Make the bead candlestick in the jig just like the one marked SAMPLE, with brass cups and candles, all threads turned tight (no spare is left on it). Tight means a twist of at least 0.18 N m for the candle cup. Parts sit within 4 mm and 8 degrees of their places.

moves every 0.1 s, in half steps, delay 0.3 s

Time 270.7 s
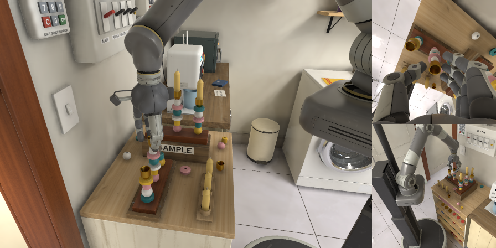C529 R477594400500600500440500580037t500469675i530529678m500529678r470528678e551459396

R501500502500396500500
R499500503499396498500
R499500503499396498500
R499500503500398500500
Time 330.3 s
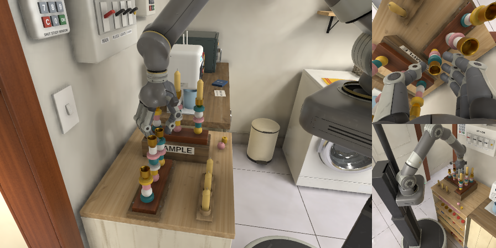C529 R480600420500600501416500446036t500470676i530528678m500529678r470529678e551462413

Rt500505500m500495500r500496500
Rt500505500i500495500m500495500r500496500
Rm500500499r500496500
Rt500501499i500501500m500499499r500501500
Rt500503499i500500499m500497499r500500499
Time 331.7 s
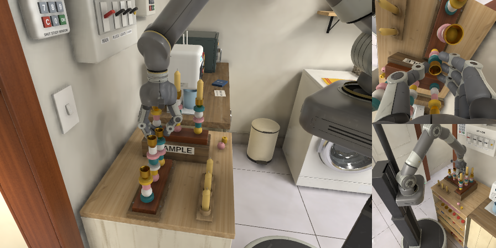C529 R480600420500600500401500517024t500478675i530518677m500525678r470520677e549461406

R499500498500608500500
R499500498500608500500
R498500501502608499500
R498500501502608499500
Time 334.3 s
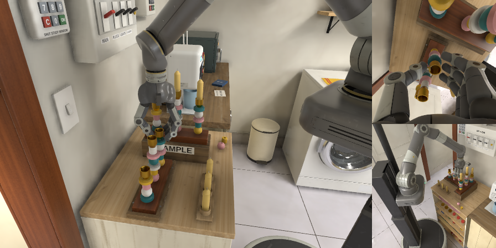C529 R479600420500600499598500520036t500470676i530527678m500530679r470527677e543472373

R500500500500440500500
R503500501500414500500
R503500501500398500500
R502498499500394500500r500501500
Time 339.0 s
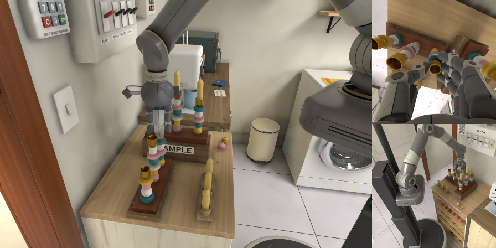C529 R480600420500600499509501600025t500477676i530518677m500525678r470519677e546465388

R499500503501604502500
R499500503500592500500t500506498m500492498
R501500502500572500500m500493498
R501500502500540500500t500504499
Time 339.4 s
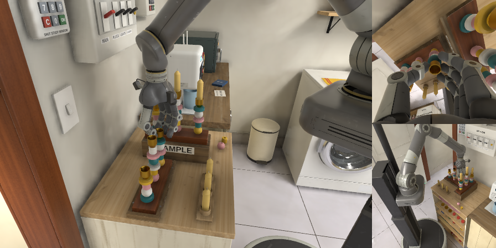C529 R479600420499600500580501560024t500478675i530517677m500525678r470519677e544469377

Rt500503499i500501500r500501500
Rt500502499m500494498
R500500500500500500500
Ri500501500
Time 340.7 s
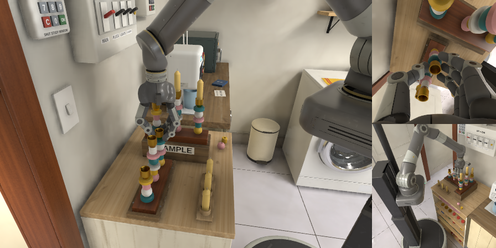C529 R479600420500600500598500520028t500476676i530519677m500527679r470520677e544472373

Ri500505501m500499500
Ri500503500r500502500
R503500501500494500500
R503500501500470500500r500501500
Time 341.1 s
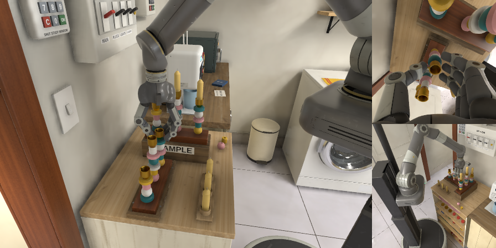C529 R479600420500600500598500520037t500470676i530526678m500530678r470527678e543472373

R502498499500440500500
R500498500500416500500
R502500499500398500500
R502500499500392500500
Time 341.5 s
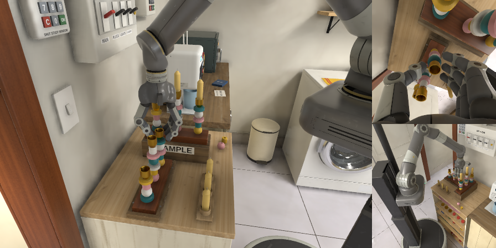C529 R479600420500600500593500536036t500470676i530528678m500529678r470528678e544470376

R502498499500392500500
R502498499500394500500
R503498501500392500500
R503500501500392500500
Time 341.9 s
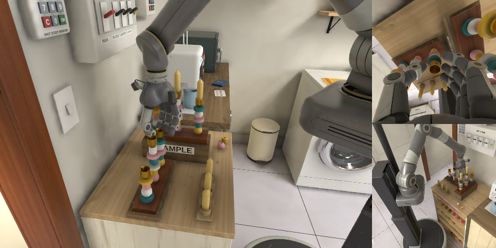C529 R480600420500600500531500595036t500470676i530529678m500529678r470528678e546465386

R503500501500392500500
R503500501499394498500
R501498502499392498500e505494538
R501498502500392500500
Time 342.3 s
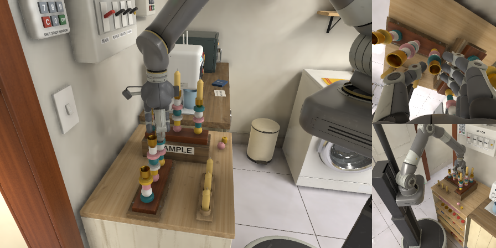C529 R480600420500600500449499586036t500470676i530529678m500529678r470528678e548462396

R501500502498392501500
R502500504500394500500
R500500504500396500500
R500500500499408498500
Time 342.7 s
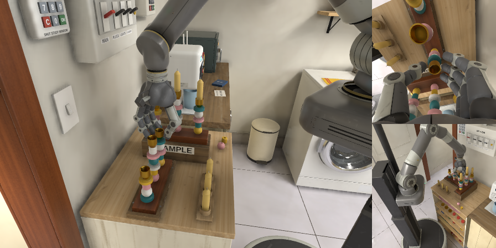C529 R480599420500600500404500529036t500470676i530529678m500529678r470528678e549461405

R500500500500428500500
R500500500500460500500
hold
hold
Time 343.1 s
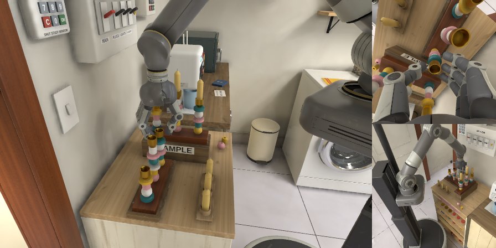C529 R480599420500600500410500456036t500470676i530529678m500529678r470528678e551461413

Rt500504500i500496500m500496500r500496500
Rt500505500m500495500r500495500
Ri500496500m500495500
Rt500505500i500496500m500495500r500495500
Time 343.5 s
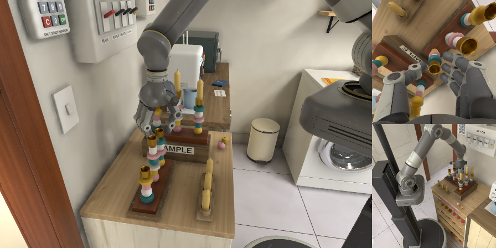C529 R480599420500600500416500446036t500470676i530529678m500529678r470528678e551461413

Rt500504500i500496500m500499500
Rt500502499i500499500m500499499r500499500
Rt500504498i500499499m500497498r500499499
Rt500507497i500498499m500494498r500498499
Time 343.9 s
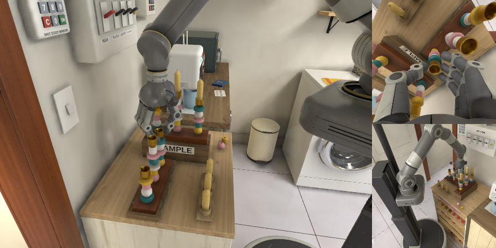C529 R480599420500600500415500447026t500475676i530522678m500525679r470521678e551461413

R500500500500504500500
R502500499500530500500t500508498i500497500m500493499r500497500
R502498499500560500500t500507498
R501498497500586500500m500492498
R499500498500602500500t500507498i500498500m500491498r500498500e492500456
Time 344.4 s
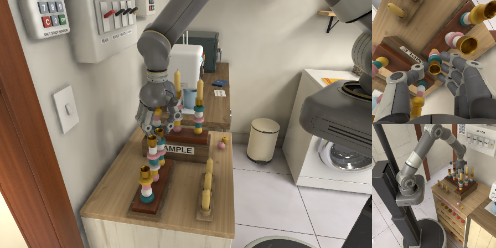C529 R480600420500600500410500455024t500478675i530520677m500525678r470519677e551461412

R499500498500606500500
R499500498500608500500m500491498r500499499
R499500498500608500500t500508498m500491498
R500500500500608500500
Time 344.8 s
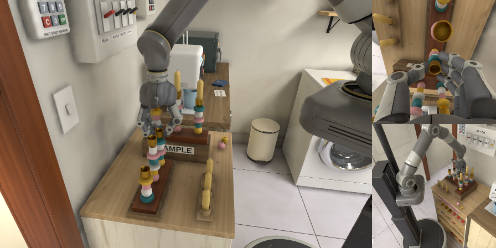C529 R480599420500600500407500537024t500478675i530518677m500525678r470517677e549461404

R500500500500608500500t500507498
R498500501500608500500
R498500501500608500500t500506498i500501500m500492498r500500501
R498500501500608500500t500505498m500493498r500501501
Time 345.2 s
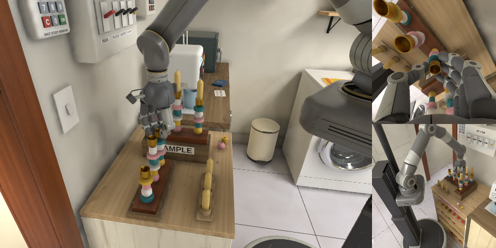C529 R480599420500600500457500590024t500478675i530518677m500525679r470517676e548463395

R498500501502608499500
R498500501500608500500t500504498i500501500e490522447
R499500503500608500500t500504499r500501500
R501500502500606500500
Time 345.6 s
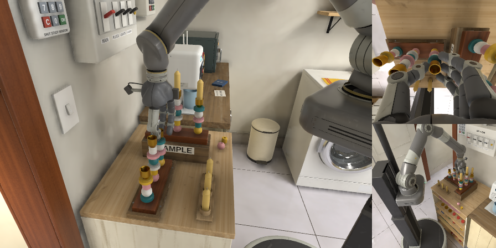C529 R479599420500600500548500587024t500477675i530519677m500525679r470517677e546466385

R499500503500592500500t500506498m500492498r500500499
R500500500500572500500t500507498i500499500r500499500
R500500500500540500500
Rt500507498
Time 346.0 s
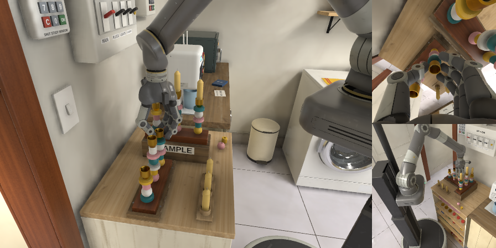C529 R479599420500600500593500537024t500477676i530519677m500524678r470518677e544471375

Rm500491498
Rt500506498m500493498
Rt500504499m500495499
Rt500501500m500498500
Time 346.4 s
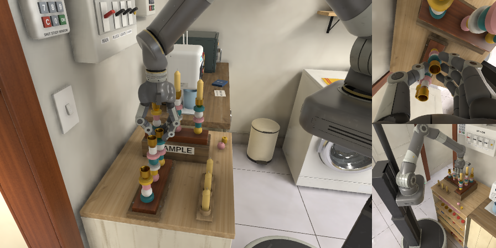C529 R479600420500600500598500520024t500478676i530518677m500525679r470517677e543472373

Rt500499500i500501500m500501500r500501500
Rt500498500i500503500m500502500r500503500
Rt500497500i500504500m500503500r500504500
Rt500496500i500505500m500504500r500505500
Rt500494500i500507501m500504500r500508501
Ri500506501m500501499r500507501
Ri500505501r500506501
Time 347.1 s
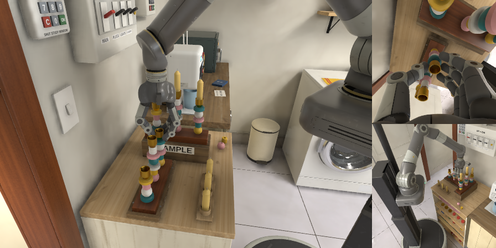C529 R479600420500600500598500520029t500475676i530521677m500527679r470520677e543472373

hold
R500500500500496500500
R500500500500470500500
R500500500500440500500
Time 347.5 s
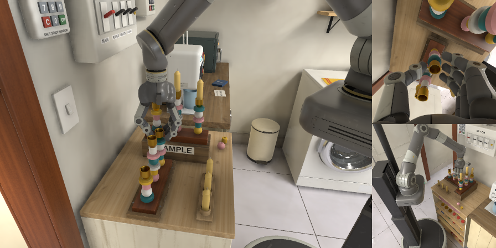C529 R479600420500600500598500520036t500470676i530528678m500529678r470527678e543472373

R502500499500416500500
R502498499500398500500
R502498499500392500500
R502498499500392500500
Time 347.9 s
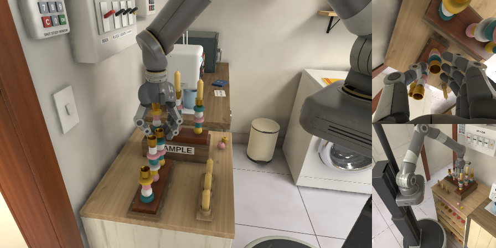C529 R479600420500600500586500550036t500469676i530528678m500529678r470528678e544469378

R503500501500392500500
R503500501500392500500
R504500500500394500500
R503498501498394501500
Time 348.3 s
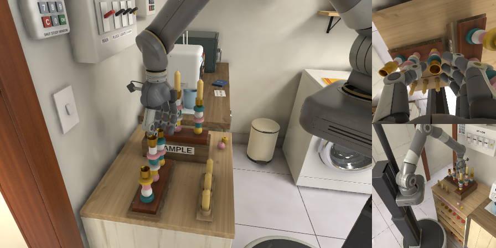C529 R480599420500600500510500599036t500469676i530528678m500529678r470528678e546464388

R503498501499392498500
R501500502500392500500
R501500502500392500500
R501500502500392500500
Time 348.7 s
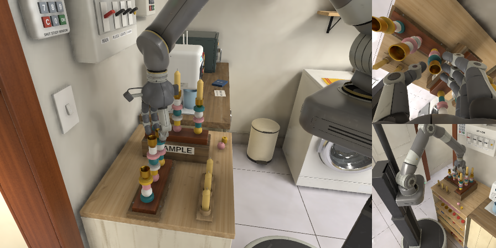C529 R480599420500600500433500574036t500469676i530528678m500529678r470528678e548462398

R501500502499392498500
R501500502499396498500e506500536
R501500502500410500500
R501500502500428500500
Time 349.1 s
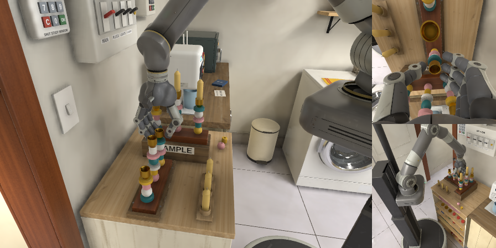C529 R480599420500600500400500509036t500469676i530528678m500529678r470528678e550461408

R501500502500460500500
hold
hold
R500498500500500500500
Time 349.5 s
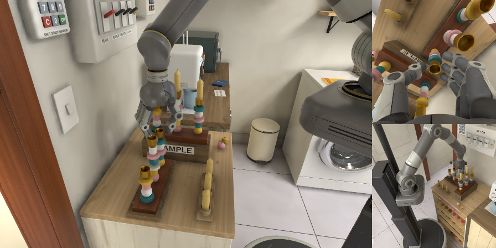C529 R480599420500600500414500448036t500469676i530528678m500529678r470528678e551461413

hold
R500500500
Rt500505500i500496500m500496500r500495500
Ri500495500m500495500
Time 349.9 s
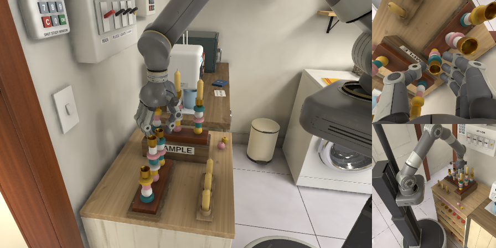C529 R480599420500600500416500446036t500469676i530528678m500529678r470528678e551461413

Rt500505500i500495500m500495500r500495500
Rt500505500i500495500m500495500r500495500
Rt500502499i500500499m500499499r500499499
Rt500504498i500499499m500497499r500498499
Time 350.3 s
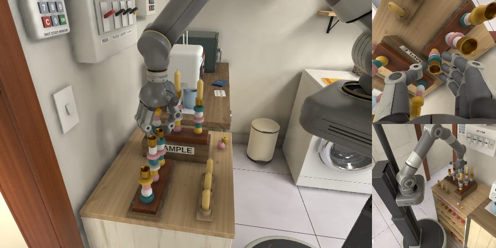C529 R480599420500600500416500446029t500474676i530524678m500526678r470524678e551461413

Rt500507497i500498499m500496498r500498499
Rt500507497m500495498
R500498500500506500500t500507498i500496499m500494498r500497499
R500498500500530500500m500493498r500497499
R499498498500560500500
R501498497500586500500
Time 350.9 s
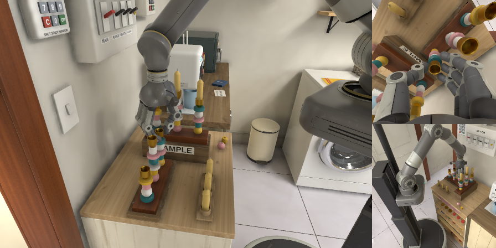C529 R480600420500600500413500451025t500477675i530520677m500526678r470519677e551461413

R501500497500602500500t500507498
R499500498500606500500
R499498498500608500500
R499498498500610500500m500492498r500499500e492504452
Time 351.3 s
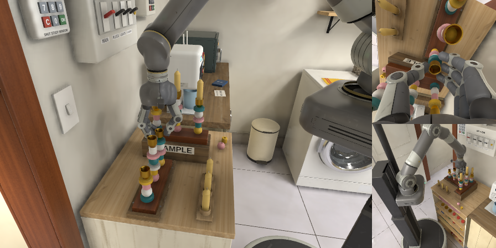C529 R480600420500600500400500507025t500478675i530519676m500525678r470518676e550461407

R499500498500608500500
R497498499500608500500i500499500
R498498501500608500500
R498500501500606500500
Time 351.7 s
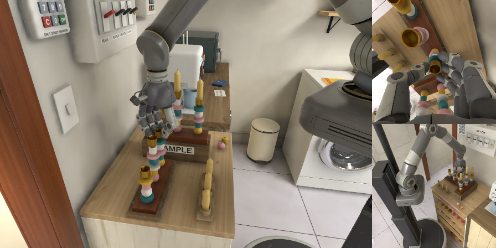C529 R480600420500600500439500580025t500478675i530519676m500526678r470517676e548462397

R498500501502606499500
R499500503502608499500
R499500503500608500500
R501498502500608500500
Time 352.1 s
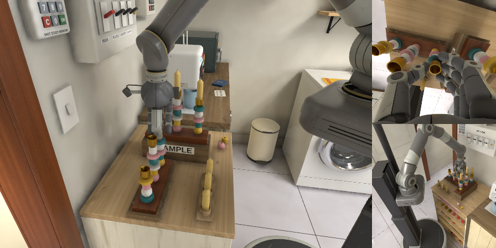C529 R480600419500600500529500596025t500478675i530518676m500525678r470517676e546465387

R501500502502606499500
R501500502502592499500
R501500502500572500500
R501500502500540500500
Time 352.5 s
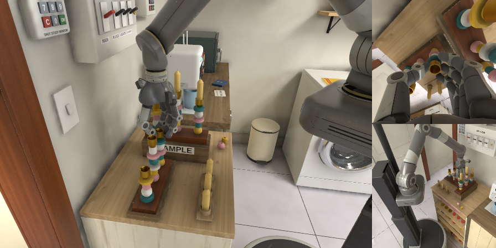C529 R479600420500600500586500552025t500478675i530518676m500525678r470517676e544469378

R501498502500512500500
Rm500492498
hold
hold
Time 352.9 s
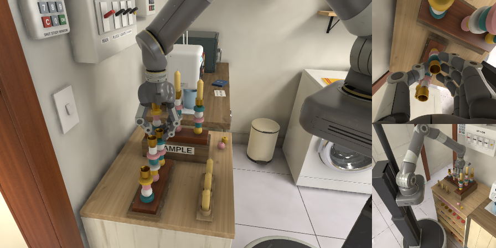C529 R479600420500600500598500519025t500478675i530518676m500525678r470517676e543472374

hold
Rt500503499m500496499
Rt500499500m500499500
Rt500498500i500502500m500502500r500502500
Rt500497500i500503500m500503500r500503500
R500500500t500497500i500505500m500504500r500505500
Rt500495500i500507501m500504500r500508501
Ri500507501m500501500r500508501
Rt500496500r500506501
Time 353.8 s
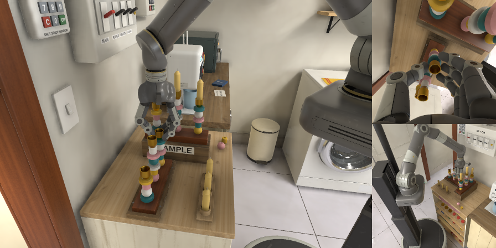C529 R479599420500600500598500520030t500475675i530520676m500528678r470519676e543472374

Ri500504501r500504501
Rm500499500
R502500499500484500500e502500499
R502500499500456500500
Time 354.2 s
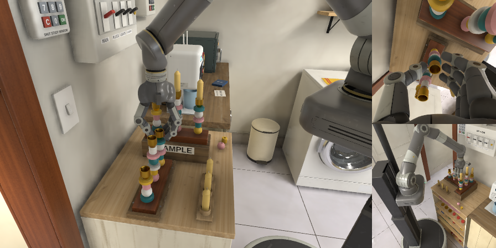C529 R479599420500600500598500520036t500470675i530527677m500529678r470527677e543472374

R502498499500426500500
R500498500500406500500
R502500499500396500500
R502500499498392501500
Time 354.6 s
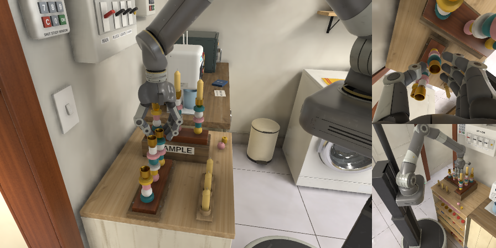C529 R479600420500600500590500543036t500470675i530528678m500529678r470528678e544470377

R502498499498392501500
R503498501500392500500
R503498501500392500500
R502500499500392500500
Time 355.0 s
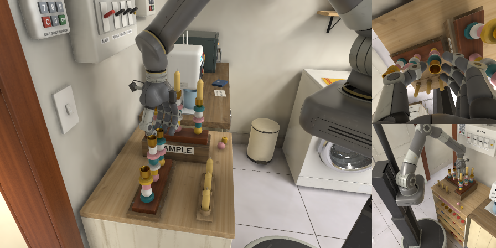C529 R480599420500600500521500598036t500470675i530528678m500529678r470528678e546465387

R503500501498392501500
R504500503497392499500
R502498504500394500500
R501498502500392500500
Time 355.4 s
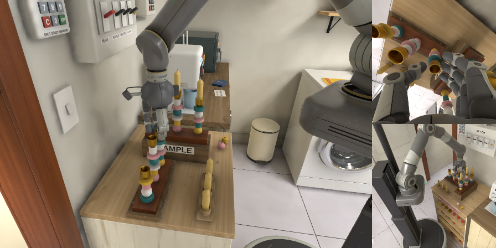C529 R480599419500600500449500586036t500470675i530528678m500529678r470528678e548462397

R500500500500392500500
R501500502500392500500
R501500502500402500500e505500531
R501500502500418500500
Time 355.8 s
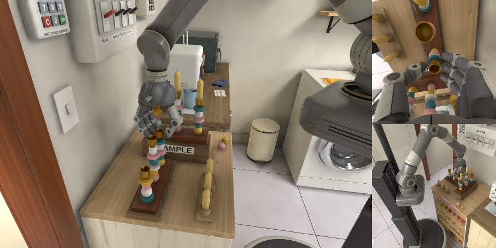C529 R480599420500600500402500519036t500470675i530528678m500529678r470528678e550461407

R500500500499444498500
R501500502499476498500
hold
R500500500
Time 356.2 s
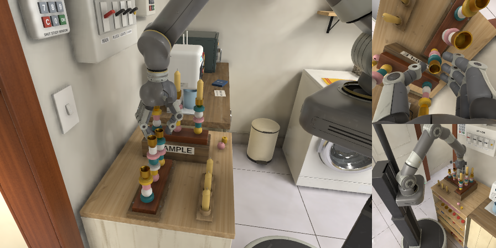C529 R480599420500600500413500451036t500470675i530528678m500529678r470528678e551461413

hold
Rt500504500i500495500m500495500r500495500
hold
Rm500495500
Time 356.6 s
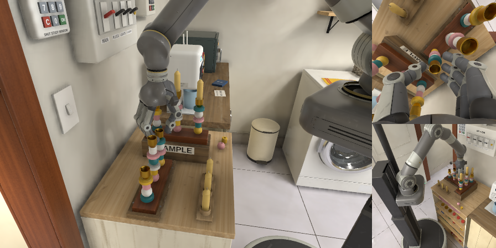C529 R480599420500600500415500447036t500470675i530528678m500529678r470528678e551462413

Rt500504501i500495500m500495500r500496500
Rt500504500m500500499r500497500
Rt500501500i500501500m500499499r500501500
Rt500501499i500501500m500497499r500500499
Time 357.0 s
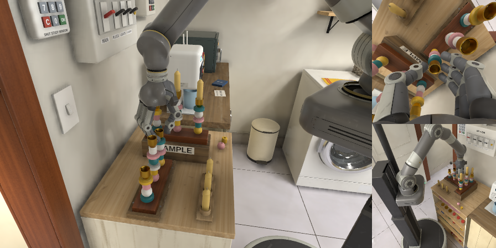C529 R480599420500600500415500447027t500474676i530522678m500525679r470522678e551462413

Rt500504498i500499499m500495499r500498499
Rt500508498i500496499m500493499r500496499
Rt500507498
R500500500500516500500t500507498i500496499m500493498r500497499
R500500500500544500500m500491498r500497500
R501500497500574500500
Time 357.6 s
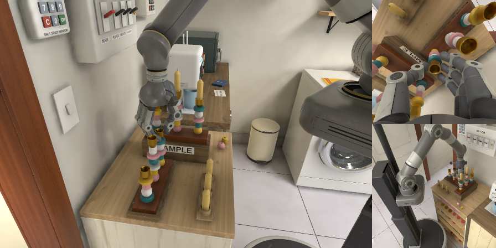C529 R480599420500600500415500447024t500477675i530520677m500525678r470519677e551462413

R501500497500594500500i500498500
R501500497500604500500t500507498
R499500498500608500500r500499500
R499500498500610500500
